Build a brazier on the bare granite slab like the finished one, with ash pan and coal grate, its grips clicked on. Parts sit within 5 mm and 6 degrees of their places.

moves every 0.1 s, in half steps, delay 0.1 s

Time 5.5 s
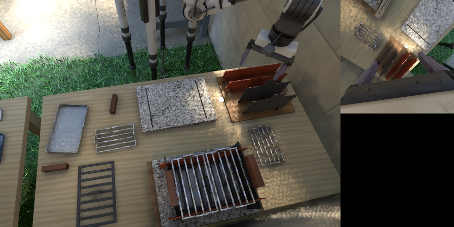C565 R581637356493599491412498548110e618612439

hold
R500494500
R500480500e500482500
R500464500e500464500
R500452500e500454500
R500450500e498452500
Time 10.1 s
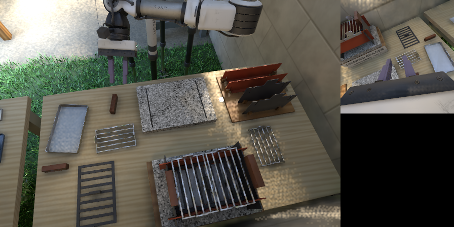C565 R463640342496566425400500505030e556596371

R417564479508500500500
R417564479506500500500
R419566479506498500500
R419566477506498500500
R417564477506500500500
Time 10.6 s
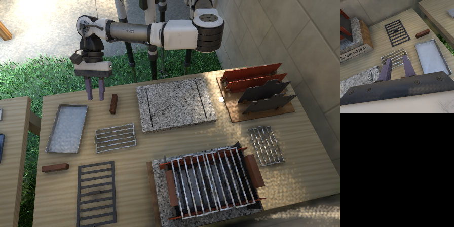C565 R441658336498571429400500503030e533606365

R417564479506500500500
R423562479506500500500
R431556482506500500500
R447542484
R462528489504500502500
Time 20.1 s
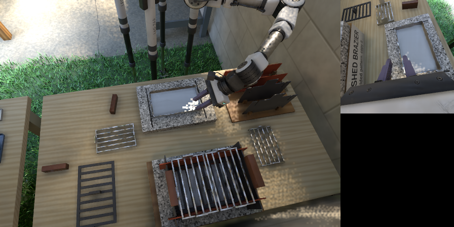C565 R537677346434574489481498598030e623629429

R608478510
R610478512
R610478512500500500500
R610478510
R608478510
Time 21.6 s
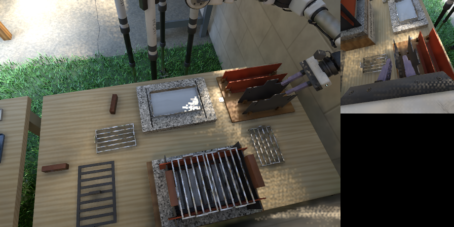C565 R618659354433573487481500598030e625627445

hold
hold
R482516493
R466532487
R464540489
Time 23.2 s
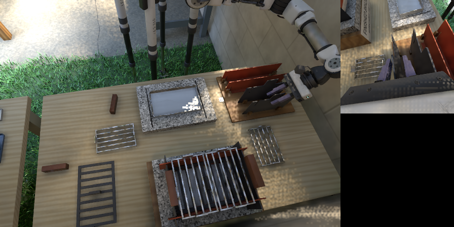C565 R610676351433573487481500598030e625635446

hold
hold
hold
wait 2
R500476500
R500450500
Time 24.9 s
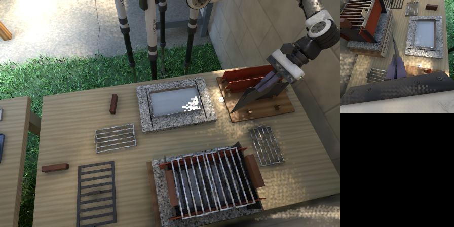C565 R580645343442573464447500585003e624613453

R403466483500466500500e474418495
R400472486500464500500e474426489
R400478490500464500500e475438479
R398484492498464500500e471440469
R398492496498464502500e463434461
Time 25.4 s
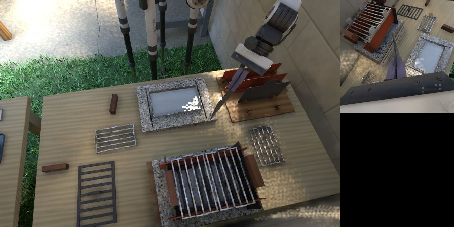C565 R554637338458574447422500563003e618593450

R396498502500464502500e456432450
R398508510500464500500e458448432
R397514514500464500500e465476409
R401520517500464502500e466496387
R403526519500466504500e454506374
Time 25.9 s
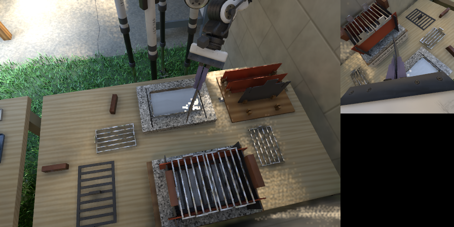C565 R526640340479574436405501532003e607579434

R405530523500466502500e439512362
R405532527500466502500e419524351
R405532527500466502500e401540348
R407536527502466502500e387556354
R419544523502472502500e390568376
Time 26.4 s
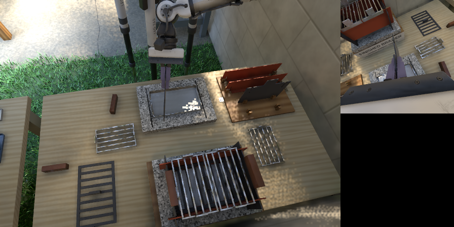C565 R501648345500573432400501500003e588584395

R435550520500478500500e403572405
R459560515502486500500e430558439
R480562509502492500500
R494554506
R498542504
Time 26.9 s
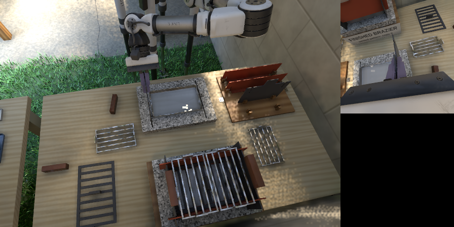C565 R486663349513573433402500481003e565599373

R500522502
R500504502
hold
hold
hold
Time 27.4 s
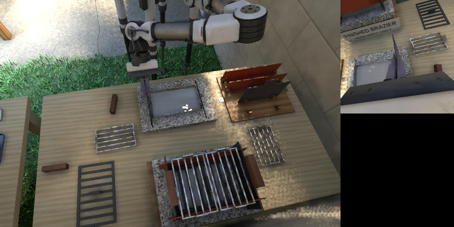C565 R486669349513573433402500481003e564602371

R502500500
R504504500
R504506500498500500500
R504506500
R502506500
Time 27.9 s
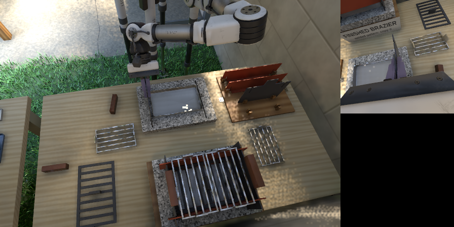C565 R487671349513573433402500481003e564603371

R500506502
R500506502
R500508502
R498508502
R498508502
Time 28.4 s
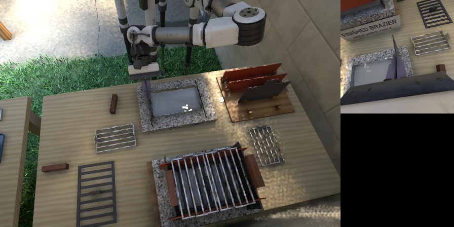C565 R487673349513573433402500481003e564604370

R498506500502500498500
R498506500
R498506500500500498500
R498506502
R498502502500500498500
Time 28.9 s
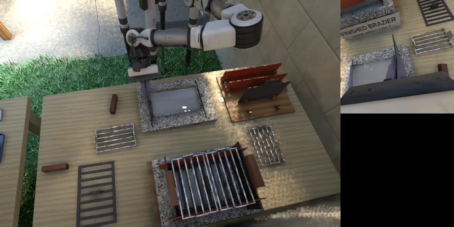C565 R487676349514573433402502481003e562605369

hold
hold
hold
R500496502500500500500
hold
hold
hold
R500500500500500500527
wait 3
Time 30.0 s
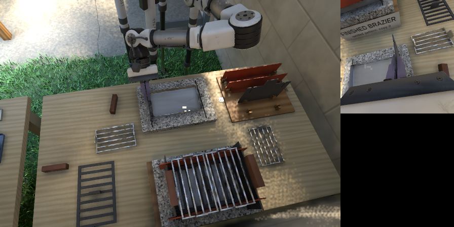C565 R486676349515573434402503481003e561606369

hold
hold
hold
hold
R500492500
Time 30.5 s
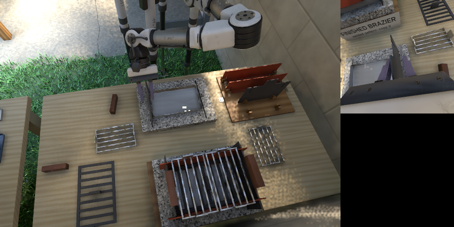C565 R486676349515573433402503481030e561606369

R500472500
R502446500
R510420500500498500500
R526410501500492500500
R554420502500482500500
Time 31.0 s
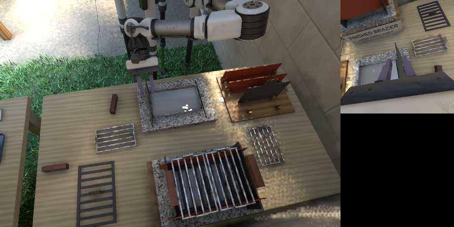C565 R488663349515573434402502480030e564600372

R582440503500472500500
R602466504500466500500
R610486504498464500500
R614496504498462500500
R616498506500462500500
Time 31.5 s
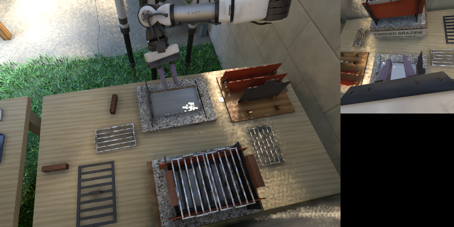C565 R512651350533573440411502454030e580593383

R614500510500462500500
R612500512500462500500
R609500518500462500500
R609500522500462500500
R607500526500462500500
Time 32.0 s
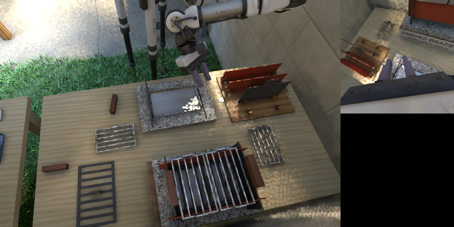C565 R543651354551573455433501426030e598594398

R607500530500462500500
R605498536500462500500
R603498540500464500500e541510576
R601498544500464500500e537512577
R600500550500462500500e529494587
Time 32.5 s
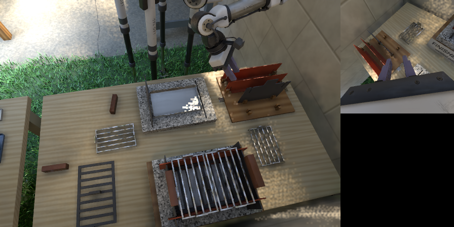C565 R571651363563573475462501407030e612595418

R598500554500462500500e513470595
R596498555500462498500e511474592
R596498557500464498500
R594500555500464500500
R588500553500466500500
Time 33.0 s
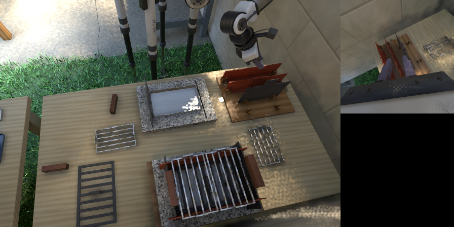C565 R598651378568573498497500400030e617593443

R576498547500470500500
R557498534500478500500
R537500521500486498500
R518500511500492498500
R504500502
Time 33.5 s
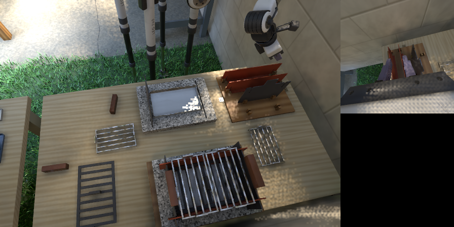C565 R614651388567573512518500402030e618594458

hold
hold
B500499499
B498496496
B495491490
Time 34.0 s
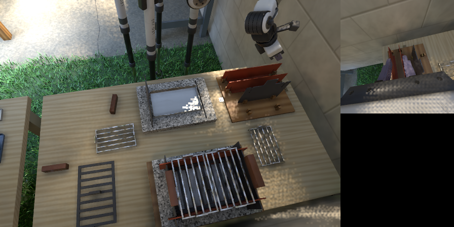C565 R613651387567573513519500402030e617594458

B492485483
B489480477
B487475472
B485471467
B482468463
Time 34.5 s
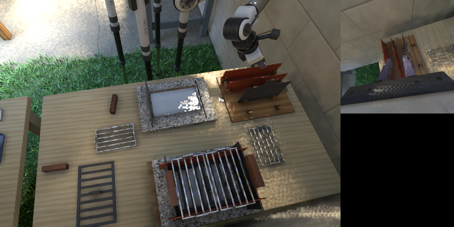C565 R593651375568573507511500401030e605594447

B480465459
B479462456
B478460454
B477459453
B477459452
